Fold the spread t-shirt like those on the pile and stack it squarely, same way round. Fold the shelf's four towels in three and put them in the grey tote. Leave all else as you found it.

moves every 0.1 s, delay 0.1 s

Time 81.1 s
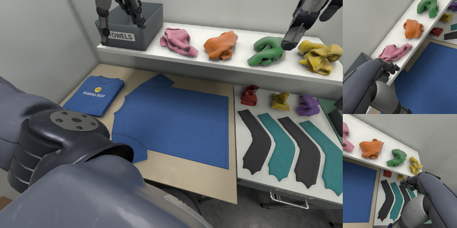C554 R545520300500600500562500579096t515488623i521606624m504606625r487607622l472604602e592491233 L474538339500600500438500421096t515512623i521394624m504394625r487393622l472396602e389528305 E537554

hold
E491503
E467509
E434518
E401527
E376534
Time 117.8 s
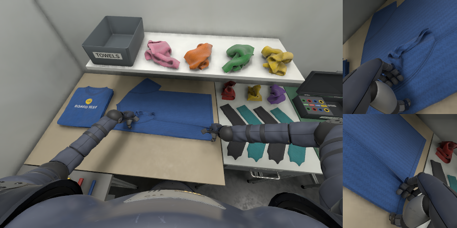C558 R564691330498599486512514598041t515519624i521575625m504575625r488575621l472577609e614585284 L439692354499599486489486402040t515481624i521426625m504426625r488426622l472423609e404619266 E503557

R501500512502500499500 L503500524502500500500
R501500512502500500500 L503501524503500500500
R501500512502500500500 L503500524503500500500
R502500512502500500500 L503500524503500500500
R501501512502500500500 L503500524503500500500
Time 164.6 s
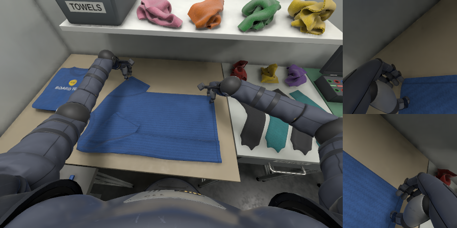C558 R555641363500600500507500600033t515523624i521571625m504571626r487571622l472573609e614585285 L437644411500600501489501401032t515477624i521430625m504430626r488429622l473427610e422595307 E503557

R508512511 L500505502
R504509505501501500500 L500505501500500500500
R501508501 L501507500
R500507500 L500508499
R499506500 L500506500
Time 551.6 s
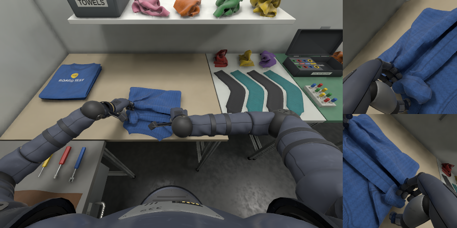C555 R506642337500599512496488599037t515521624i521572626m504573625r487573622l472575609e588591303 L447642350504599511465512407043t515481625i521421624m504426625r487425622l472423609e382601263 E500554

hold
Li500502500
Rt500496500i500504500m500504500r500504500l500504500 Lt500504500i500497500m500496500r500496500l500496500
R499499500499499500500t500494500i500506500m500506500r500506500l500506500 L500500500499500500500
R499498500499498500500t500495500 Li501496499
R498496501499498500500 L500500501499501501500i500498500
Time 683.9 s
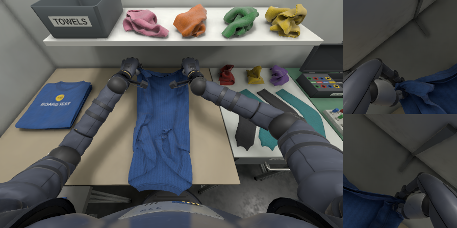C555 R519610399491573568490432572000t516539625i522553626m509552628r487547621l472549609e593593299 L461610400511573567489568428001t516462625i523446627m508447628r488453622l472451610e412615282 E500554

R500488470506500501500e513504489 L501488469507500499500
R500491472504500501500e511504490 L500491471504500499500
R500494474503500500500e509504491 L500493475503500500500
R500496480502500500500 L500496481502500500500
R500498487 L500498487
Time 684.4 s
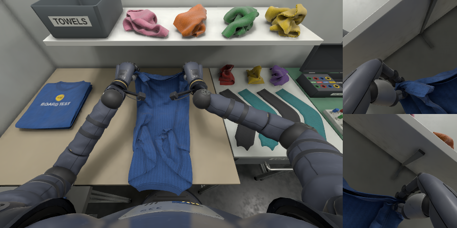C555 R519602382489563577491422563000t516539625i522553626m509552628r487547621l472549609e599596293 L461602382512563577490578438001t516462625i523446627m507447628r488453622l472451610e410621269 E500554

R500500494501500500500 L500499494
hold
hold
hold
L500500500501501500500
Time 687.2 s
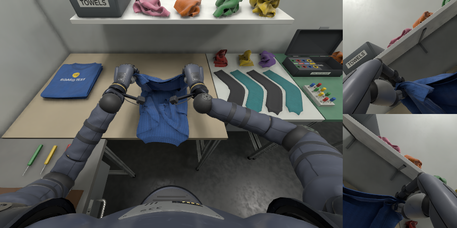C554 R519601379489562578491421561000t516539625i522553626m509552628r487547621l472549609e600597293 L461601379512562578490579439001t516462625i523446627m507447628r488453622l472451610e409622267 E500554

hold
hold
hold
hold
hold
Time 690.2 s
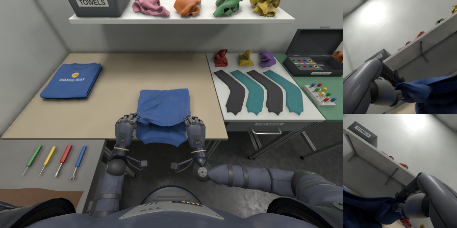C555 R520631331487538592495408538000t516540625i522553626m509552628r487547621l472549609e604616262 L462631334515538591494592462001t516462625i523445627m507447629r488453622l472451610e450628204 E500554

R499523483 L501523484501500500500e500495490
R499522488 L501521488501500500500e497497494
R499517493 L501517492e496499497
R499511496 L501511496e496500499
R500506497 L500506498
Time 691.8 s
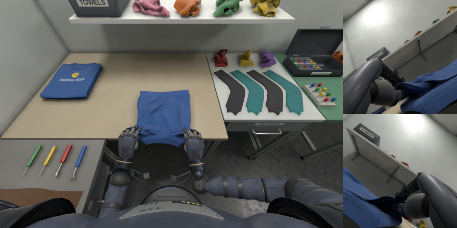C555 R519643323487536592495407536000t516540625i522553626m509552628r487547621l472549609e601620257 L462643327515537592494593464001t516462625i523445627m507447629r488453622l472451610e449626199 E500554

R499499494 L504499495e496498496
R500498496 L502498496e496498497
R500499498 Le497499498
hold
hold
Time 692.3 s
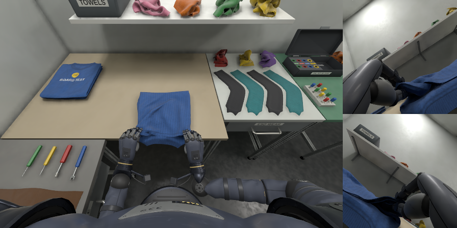C555 R519642321487536592495407536000t516540625i522553626m509552628r487547621l472549609e601620256 L464642325515537592494593464001t516462625i523445627m507447629r488453622l472451610e448625197 E500554

hold
R500498500t503534483i497482492m496488493r500502500l500502500 L500498500t503467483i496520491m498515491r500498500l500498500
R500497500t501516492i498494496m496498496r500508501l499508501 L500497500t501484492i497506497m497504495r499490501l499494500e495500499
R500497500t500495498i499510500m496511498r499515501l499520501 L500497499t499504498i499491500m498490497r500485500l499483500e493500499
R500497499t501486500i499514500m500513499r500520501l500521500 L500498499t499512500i499490499m498488499r500485500l500482500e494500499
Rt501483500i499515499m500513498r500514500l501513499 Lt500515501i499487499m499487499
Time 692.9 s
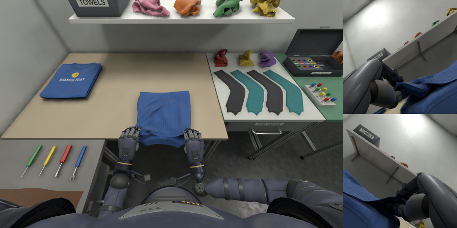C555 R519641321487536592495407536000t514540624i521555626m504555626r487554622l471557610e602620256 L464641325515536592494593464002t515461624i521443627m505444626r487445622l471445610e446625197 E500554

Rt500488501i500509499m500509499r501507499l502505499 Lt500512501i499492499r500492500l501493499
Rt500496500i500503499m500504499 Lt500504500i500497499m500497499
Ri500499500
Rt500501500m500499500 Lt500499500
hold
Rm500499501
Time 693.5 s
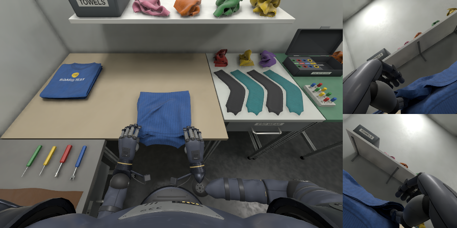C555 R519641321487536592495407536027t515526624i521567625m504567625r488568621l473570610e602620256 L464641325515537592494593464027t515474624i521433625m504432625r487432622l472430609e446625197 E500554

hold
R500500498 L500500498
R500500495499500500500 L500500495499500500500
R500501491498500500500 L500500491
R500501488498500500500 L500500487498500500500
R500500484497500500500e502499495 L500500483497500501500
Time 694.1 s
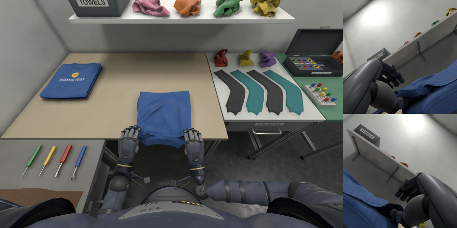C555 R519641318487538592495408538027t515526624i521567625m504567626r488568621l473570610e602620255 L464641322515538591494593463026t515474624i521433625m504432625r487432622l472430609e446624195 E500554

R500499481496500499500e503499494 L500500481496500501500
R500499482495500499500 L500499482495500501500
R500499485495500499500 L500499484494500500500
R500496491495500499500 L500496489494500500500
R500492496494500499500 L500492493494500501500
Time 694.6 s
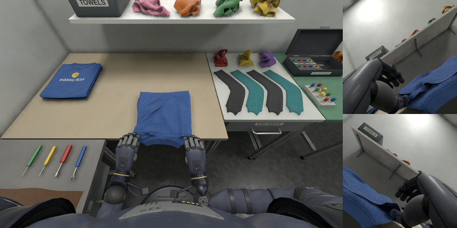C555 R519641309488546588494411545027t515526624i521567625m504567626r488568621l473570610e604620252 L464641313515546587493589454026t515474624i521433625m504432625r487432622l472430609e445618186 E500554

R500488499494500499500 L500488496495500501500
R500486500495500499500 L501486498495500501500
R500487500496500500500 L501488499
R499491500 L500491500498500500500
R500496500499500500500 L500496500
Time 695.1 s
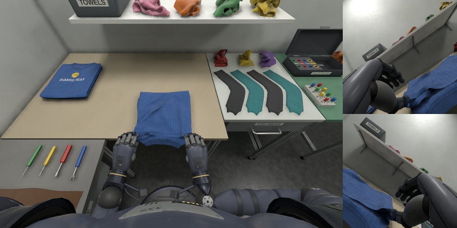C555 R519635309488554584493416553027t515526624i521567625m504567626r488568621l473570610e606618251 L464635311514553583491585447026t515474624i521433625m504432625r487432622l472430609e442614182 E500554

R500499500 L500498500
hold
hold
R499499504 L500500503499500501500
R499499508 L501500508
R498499514499500500500 L502499514499500500500
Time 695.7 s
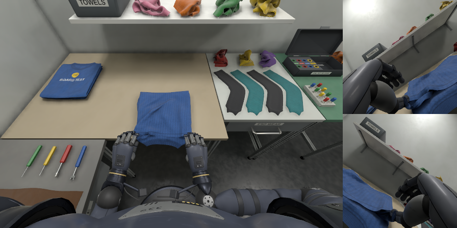C555 R519635309488554583493416554026t515526624i521567625m504567626r488568621l473570610e606618251 L464634311514554583492584447026t515474624i521433625m504432625r487432622l472430609e442614182 E500554

R497499519497500499500e498498513 L502499518498500500500
R497498523497500499500 L502498522497500500500
R498499525497500500500 L503499524497500500500
R498500526497500500500 L503500525497500501500
R498500527498500500500 L503501526498500501500
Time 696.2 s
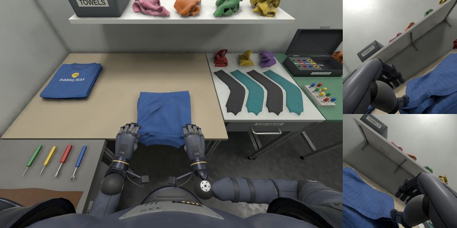C555 R518634318489557581492418557026t515526624i521567625m504567626r488568621l473570610e605617257 L465634320514557581491582443026t515474624i521432625m504432625r487432622l472430609e440621191 E500554

R498502527497500499500 L503502527498500501500
R499505527497500499500e496497516 L503504526497500500500
R499507525498500500500e496497514 L503507524497500500500
R500510522499500500500e496498510 L502510522
R500514515499500500500 L501514516
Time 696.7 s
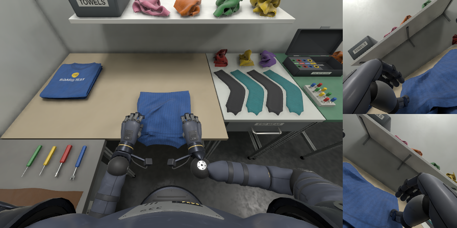C555 R517636333490561578492421561026t515526624i521567625m504567626r488568621l473570610e603616264 L467636334513561578490579439026t515474624i521432625m504432625r487432622l472430609e440629206 E500554

R500516509 L501516509
R500513504 L501514503
R500510501 L500510501
L500505500
hold
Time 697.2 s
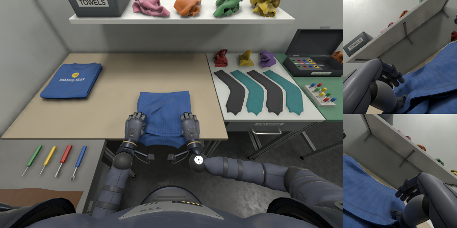C555 R517643339489562578492422562026t515526624i521567625m504567626r488568621l473570610e601617265 L468643340513562577490579439025t515473624i521432625m504432625r487432622l472430609e441631211 E500554

R500501500 L500502500
Lt500503501
R500501500t499498501 Lt500504501
Lt499505501
R500502500 L500502501
R500503500t500497500 L500503500t499506501
R501502498 L501503497
R502502495t500495501 L502503493t500507501
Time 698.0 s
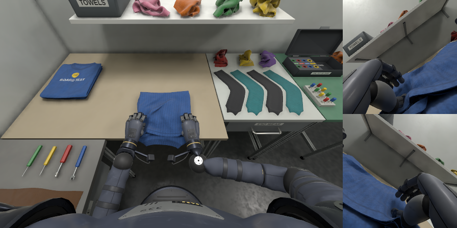C555 R517644339489562578492422562024t515529624i521567625m504567626r488568621l473570610e601617265 L468644340513562578490579439024t515471624i521432625m504432625r487432622l472430609e441631211 E500554

R503501492t499494501 L503502490
R503501489 L503502488t500509502
R503501488t499493501 L503502487
R503501489t499492501 L504502486t500510502
R503501491 L504502489
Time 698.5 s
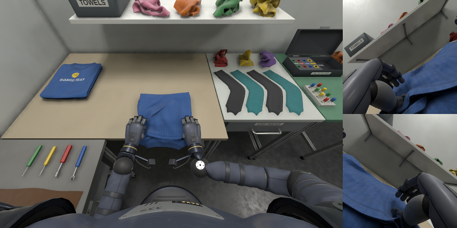C555 R518644335489562578492422562023t515529624i521567625m504567626r488568621l473570610e603617262 L468644336513562578490579439023t514471624i521432625m504432625r487432622l472430609e443629206 E500554

R503501494t499491501 L503503492t501510501
R502501497 L501503495
Rt499491501 Lt501511501
hold
Rt499491501 Lt501512501
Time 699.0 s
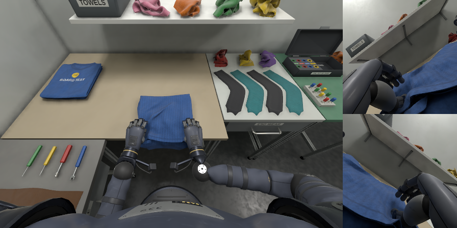C555 R519644331489562578492422561025t515527624i521567625m504567626r488568621l473570610e604617261 L470644331513562578490579439025t515472624i521432625m504432625r487432622l472430609e444628202 E500554

hold
Rt500491501 Lt501512501
Rt500490501 Lt501512501
hold
Rt499490502
Lt501512502
hold
Lt501512502
hold
R500499500e501498504 L500500500t500513501
R500495500 L500496499
R500490499 L500491498t500512501
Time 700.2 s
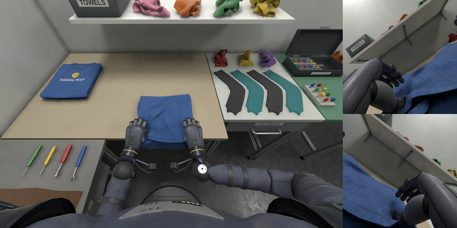C555 R519643331489562578492422561026t515526625i521567625m504567626r488568621l473570610e604617261 L470643332513562578490579439027t515474624i521432625m504432625r487432622l472430609e444628202 E500554

R500485497t500493500 L500486497
R500487497t500496499 L500487497t500505501
R500493498t501503499 Lt500499500
Rt501507499 Lt500491499
Rt500508499 Lt500490499
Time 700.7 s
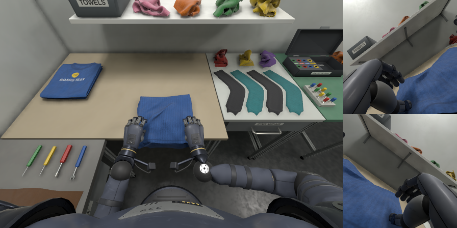C555 R519638330489562578492422562034t514518625i521567625m504567626r488568621l473570610e605616261 L470638330513562577490578439037t515485626i521432625m504432625r487432622l472430609e443627201 E500554

Lt500492499
Rt500503500
R500499499t500493500i500509500m500509500r500509500l500508500 L500499499t500507500i500491501m500491500r500491500l501491500
R500497496501500500500t500484500i500517500m500515500r500512501l500517500 L500497497501500500500t500516500i500483501m500485500r500485500l500482500
R501495492502500500500t500476500i500524500m500521500r500519501l500520499 L500494492502500500500t500524500i500476500m500481501r500478500l499477499
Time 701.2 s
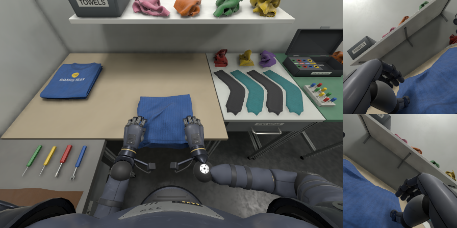C555 R519638330489562578492422561034t515523624i521571625m504571626r488572622l473574610e605616261 L470638330513562577490579439035t515478625i521428626m504428625r487428622l472426609e443627201 E500554

R501492487504500501500t500475500i500524500m500524500r500524500l500520496 L499492487503500499500t500525500i500478500m500479501r501481500l500479496
R501491483505500501500t500482500m500518500 L498491484505500499500i500484500m500482500r500483499
R500492479505500501500r500513499l500508496 L498492481506500499500i500492500m500488499r500489499l501494497
R500495478506500501500m500504499e502501492 L498495479506500499500
R501499477507500501500i500501500 L498499478507500499500
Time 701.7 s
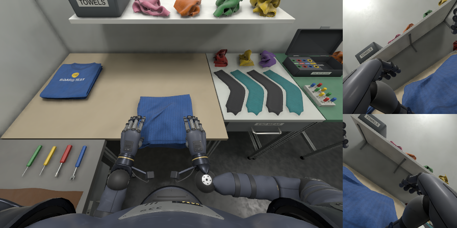C555 R519633321489556582493417555089t515494624i521599625m504598626r488599622l473597606e606616257 L469633322514555582491583445089t515506625i521401626m504402626r487402621l473402606e444623193 E500554

R501502478508500501500 L499502477508500499500
R501504477508500501500 L499504477508500499500
R502505478508500501500 L498505477508500499500
R501506478508500501500 L498506478508500498500e498490488
R501508480508500501500 L499508480508500498500e495493492
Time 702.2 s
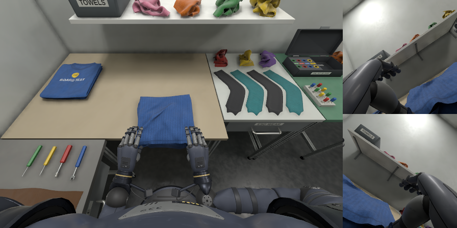C555 R520634309488542590494409542091t515494624i521599625m504599625r488600622l473596606e606618251 L468634310514542589493591458090t515506625i521401626m504401625r487400621l473404606e447615183 E500554

R500513482508500501500 L499512482507501499500e493497496
R500517485507500501500 L499517484507501499500e490501500
R500521487506500501500 L499521488507500499500e488505506
R500522492505500501500 L500522492505500499500e488508510
R500521496504500500500 L500521496503500500500e487509511
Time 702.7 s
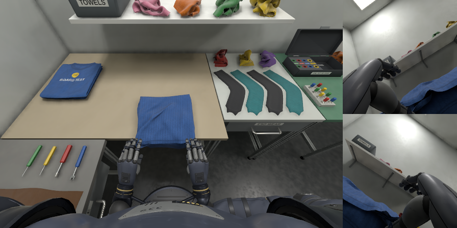C555 R520642301487530595496404529091t515494624i521599625m504599625r488600622l473596606e603621247 L467642301516529594495596471090t515506625i521401626m504401625r487400621l473404606e443614182 E500554

R500517498502500500500 L500517499502500500500e488508510
R501513499 L500513500e491506508
R500508500 L500508500e494504505
R500503500 L500503500500500500500e497501502
L500500500
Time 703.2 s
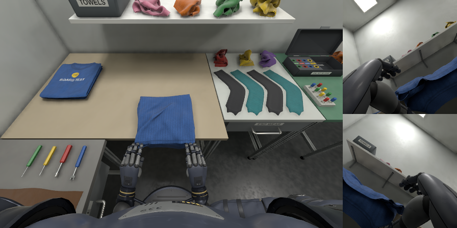C555 R520649300487527595496404527091t515494624i521599625m504599625r488600622l473596606e599623246 L467649301516527595495596473090t515506625i521401626m504401625r487400621l473404606e438617186 E500554

hold
hold
R500502502t500494498i500506499m500507500r500506500l499506497 L500502502t500506498i500493498m500493500r500493500l499492496
R500505504 L500505503e495504505
R500507506i500505499r500506500l499506497 L500507506e492506509
R500507509l499506497 L500508509e492507511
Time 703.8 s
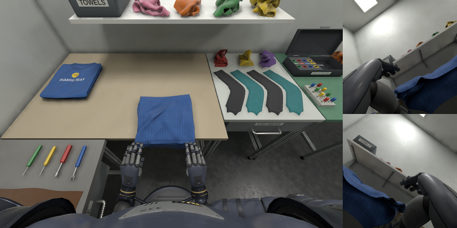C555 R520651301487527595496404527096t515489623i521605624m504605625r488605622l473599605e599624247 L467650302516527595496596474096t515511623i521395624m504395626r487394621l472397603e437618188 E500554

R500505512 L500506513e492508513
R500504515 L500504515e490508515
R500502517 L500502517e488508516
R500501518 L500501517e488508516
R499501517 L500500517e489508516
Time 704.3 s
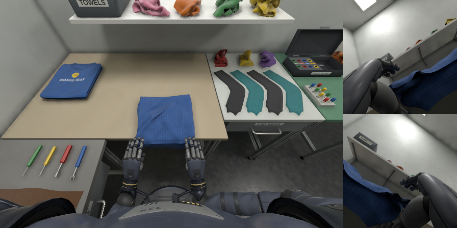C555 R520653309487527595496404527096t515488623i521606624m504606625r488607622l472605602e597624250 L467653309516527595496596474096t515512623i521394624m504394625r487393621l472396602e432623195 E500554

R500500517 L500500517e490507516
R500499515 L500500515e494506514
R500500513 L500500513
R500500510 L500500510
R501500507 L500500507
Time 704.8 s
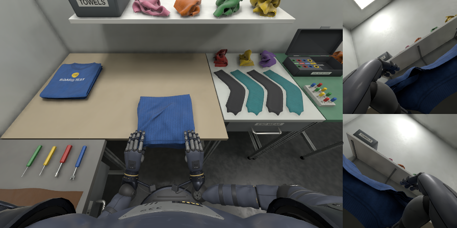C555 R520653317487527595496404527096t515488623i521606624m504606625r488607622l472605602e597624254 L468653318516527595496596474096t515512623i521394624m504394625r487393621l472396602e428626203 E500554

hold
hold
hold
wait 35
Rt500512502i500495501m500494500r500495500l500496502 L500499500t500489502i500510502m500505500r500506500l500503502
R500499499 L500499499
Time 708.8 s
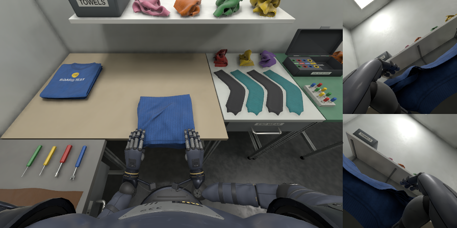C555 R521653318487527595496404527096t515488623i521606624m504606625r488607622l472605602e597623254 L468653319516527595496596473096t515512623i521394624m504394625r487393621l472396602e428627204 E500554

Ri500494501 Ll500503502
R500499499t500506500i500494500m500494500r500496500 L500499499t500495500i500504500m500505500r500506500l500504502
R500499499t500505500m500494500r500496500 L500499499t500496500i500503500m500505500r500506500
R500499498t500505500i500496500r500496500l500504498 L500499498i500503500m500505500r500506500l500504502
Rt500507500i500495500m500495500r500496500 Lt500495500i500504500m500505500r500506500l500505502
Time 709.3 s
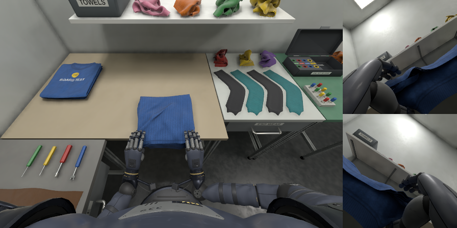C555 R521652318487527595496404527078t515503624i521596625m504596625r488599622l472601604e597623254 L468652318516527595496596473080t515499625i521406626m504402625r487404621l472403606e428627204 E500554

R500499499t500506500i500495500m500495500r500496500 L500499499m500505500r500506500l500505502
R500499499t500506500i500495500m500495500r500496500 L500499499t500496500i500503500m500505500r500506500
R500499499t500505500i500495500m500495500r500496500 Lt500496500i500503500m500505500r500506500l500506502
R500499499i500495500m500495500r500495500 L500499499t500496500i500503500m500505500r500506500l500508501
R500499499t500503500i500495500m500495500r500495500 L500499498t500496500i500503500m500505500r500505500
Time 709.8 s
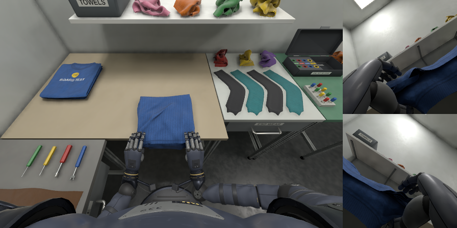C555 R521652317487527595496404527063t515511624i521588625m504589625r488593622l472605602e597623254 L468652318516527595496596473068t515494625i521411626m504410625r487413621l472410609e428626203 E500554

R500499499t500503500i500495500m500495500r500495500 L500499498t500496500i500504500m500505500r500505500l500504500
R500499499i500495500m500495500r500495500 Lt500496500m500505500r500505500l500504500
R500499499t500503500i500495500m500495500r500495500 L500499499t500496500i500504500m500505500r500505500l500505500
R500499498i500495500m500495500r500495500 L500499499t500496500i500504500m500505500r500505500
Rt500502500i500495500m500495500r500495500 L500499499t500496500i500504500m500505500r500505500l500504500
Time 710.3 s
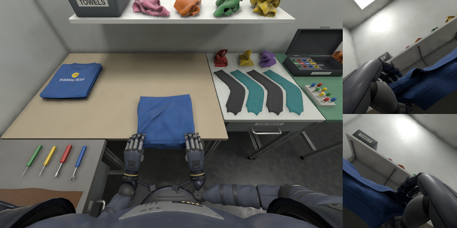C555 R521652316487527595496404527053t515514624i521581625m504582625r488586622l472605602e597623254 L468652317516527595496596473058t515489625i521416626m504416625r487420621l472419609e428626202 E500554

R500499499t500502500i500495500m500495500r500495500 L500499499t500496500i500504500m500505500r500505500l500505500
R500499499t500503500i500495500m500495500r500495500 L500499499t499496500i500505500m500505500r500505500
R500499499i500495500m500495500r500495500 L500499499t499496500i500505500m500505500r500505500l500504500
R500499499t500503500i500495500m500495500r500495500 Lt500496500i500505500m500505500r500505500l500505500
R500499499t500503500i500495500m500495500r500495500 L500499498t500496500i500506500m500505500r500505500l500505500
